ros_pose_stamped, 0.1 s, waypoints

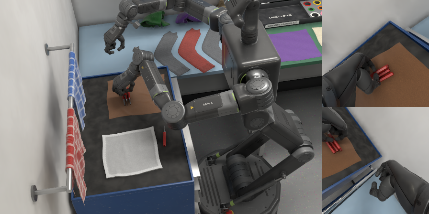R 551 -310 1043, 0 0 -100, 91 42 0, 8, tips 18 30 107, 18 64 108, 7 43 74, -9 40 65, -21 39 59. L 537 -83 980, 0 1 -100, -100 -6 0, 0, tips 18 -35 106, 19 -56 108, 7 -44 64, -10 -42 57, -22 -41 52. Base. Camera 474 1300 2286, -5 -70 -72, -99 13 -6
right_pose: {position: {x: 0.5505, y: -0.3104, z: 1.0425}, orientation: {x: -0.539, y: -0.842, z: 0.002, w: 0.000}}
right_gripper: {position: 0.0082}
right_thumb: {thumb_x: 0.0175, thumb_y: 0.0303, thumb_z: 0.1066}
right_index: {index_x: 0.0176, index_y: 0.0635, index_z: 0.1078}
right_middle: {middle_x: 0.0066, middle_y: 0.0434, middle_z: 0.0741}
right_ring: {ring_x: -0.0095, ring_y: 0.0403, ring_z: 0.0655}
right_little: {little_x: -0.0213, little_y: 0.0393, little_z: 0.0593}
left_pose: {position: {x: 0.5367, y: -0.0828, z: 0.9797}, orientation: {x: -0.727, y: 0.687, z: 0.002, w: 0.004}}
left_gripper: {position: 0.0004}
left_thumb: {thumb_x: 0.0181, thumb_y: -0.0348, thumb_z: 0.1058}
left_index: {index_x: 0.0186, index_y: -0.0559, index_z: 0.1079}
left_middle: {middle_x: 0.0066, middle_y: -0.0444, middle_z: 0.0643}
left_ring: {ring_x: -0.0103, ring_y: -0.0420, ring_z: 0.0571}
left_little: {little_x: -0.0217, little_y: -0.0411, little_z: 0.0522}
base: {forward: 0.0000, left: 0.0000, turn_left: 0.000}

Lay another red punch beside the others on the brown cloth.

right_pose: {position: {x: 0.5509, y: -0.3102, z: 1.0431}, orientation: {x: -0.539, y: -0.842, z: 0.002, w: 0.000}}
right_gripper: {position: 0.0081}
right_thumb: {thumb_x: 0.0175, thumb_y: 0.0304, thumb_z: 0.1066}
right_index: {index_x: 0.0174, index_y: 0.0641, index_z: 0.1076}
right_middle: {middle_x: 0.0065, middle_y: 0.0434, middle_z: 0.0739}
right_ring: {ring_x: -0.0095, ring_y: 0.0399, ring_z: 0.0646}
right_little: {little_x: -0.0211, little_y: 0.0393, little_z: 0.0593}
left_pose: {position: {x: 0.5368, y: -0.0828, z: 0.9684}, orientation: {x: -0.726, y: 0.687, z: 0.002, w: 0.003}}
left_gripper: {position: 0.0000}
left_thumb: {thumb_x: 0.0186, thumb_y: -0.0387, thumb_z: 0.1038}
left_index: {index_x: 0.0191, index_y: -0.0519, index_z: 0.1059}
left_middle: {middle_x: 0.0066, middle_y: -0.0444, middle_z: 0.0642}
left_ring: {ring_x: -0.0105, ring_y: -0.0415, ring_z: 0.0577}
left_little: {little_x: -0.0213, little_y: -0.0411, little_z: 0.0522}
base: {forward: -0.0001, left: -0.0003, turn_left: 0.000}
